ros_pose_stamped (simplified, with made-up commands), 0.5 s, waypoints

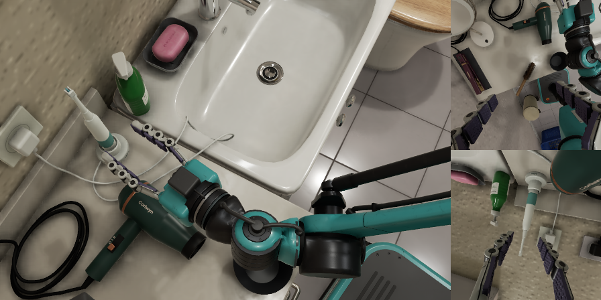R 767 162 169, 99 0 -17, 0 100 1, 56. L 495 344 325, 0 0 -100, 0 -100 0, 116. Camera 483 253 827, 23 -26 -94, -78 -62 -2
right_pose: {position: {x: 0.7674, y: 0.1620, z: 0.1691}, orientation: {x: 0.002, y: 0.765, z: 0.005, w: 0.644}}
right_gripper: {position: 0.0556}
left_pose: {position: {x: 0.4951, y: 0.3442, z: 0.3254}, orientation: {x: 1.000, y: 0.000, z: -0.001, w: 0.001}}
left_gripper: {position: 0.1160}

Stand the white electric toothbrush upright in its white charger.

right_pose: {position: {x: 0.7440, y: 0.1615, z: 0.1874}, orientation: {x: 0.002, y: 0.765, z: 0.004, w: 0.644}}
left_pose: {position: {x: 0.4957, y: 0.3440, z: 0.3252}, orientation: {x: 1.000, y: 0.000, z: 0.000, w: 0.000}}
